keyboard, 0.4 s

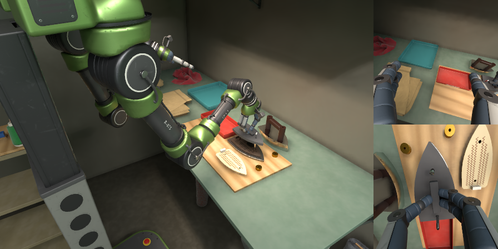R 254 626 896, 0 100 -1, -89 0 -47, 10, tips 0 -14 144, 12 12 146, -12 12 146. L -43 387 1140, 65 58 50, 61 -1 -79, 126, tips 0 75 145, 12 -74 147, -12 -74 147. Base. Camera 1646, -2 55 84, 100 4 0

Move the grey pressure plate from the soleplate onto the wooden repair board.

R> r29 w1 x10
